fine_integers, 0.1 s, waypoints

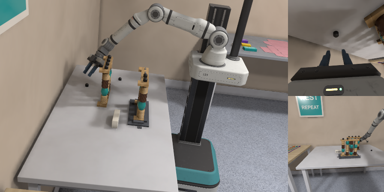R 154 -763 89, 53 -43 -73, 62 79 -1, 38. Base. Camera 1951 -324 916, -89 -3 -46, -10 99 12
15370,-76348,8944,7869,22883,-3205,3781,0,0,0

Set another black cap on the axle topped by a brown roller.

14989,-75676,8226,7819,22977,-3096,3781,31,-1,0
